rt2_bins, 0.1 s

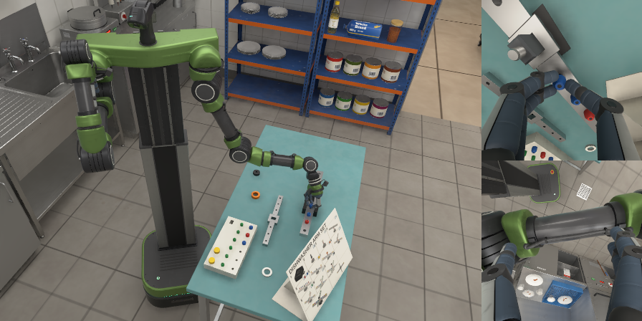R 253 -201 1659, 0 0 -100, 100 0 0, 126, tips 0 -75 146, 12 74 147, -12 74 147. L 281 721 961, 0 0 -100, 94 35 0, 9, tips 0 13 144, 12 -13 146, -12 -14 146. Base. Camera 1488 93 2451, -72 15 -68, 17 98 3

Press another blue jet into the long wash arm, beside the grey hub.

0 128 128 128 128 128 128 0 128 128 128 128 128 128 128 128 128 129 128 126 130 129 128 255 128 128 128 128 128 128 128 128 128 128 128 128
